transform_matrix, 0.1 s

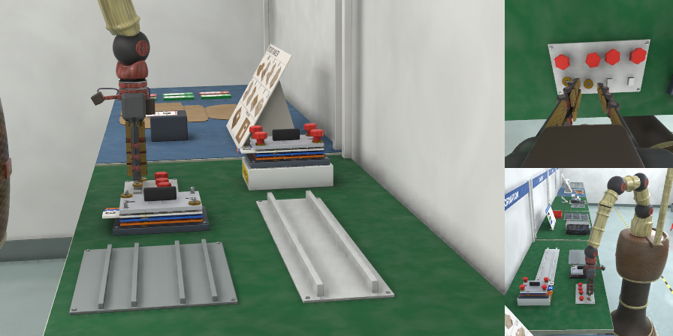R 431 333 853, -1 0 -100, -1 -100 0, 36. Base. Camera 469 -1563 1277, 12 97 -22, 99 -12 -2
matrix: 1.000 -0.008 -0.010 0.431 -0.008 -1.000 -0.002 0.333 -0.010 0.002 -1.000 0.853; gripper: 0.036
base: 0.000 0.000 0.000

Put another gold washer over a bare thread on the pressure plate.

matrix: 1.000 -0.008 -0.010 0.431 -0.008 -1.000 -0.001 0.334 -0.010 0.001 -1.000 0.852
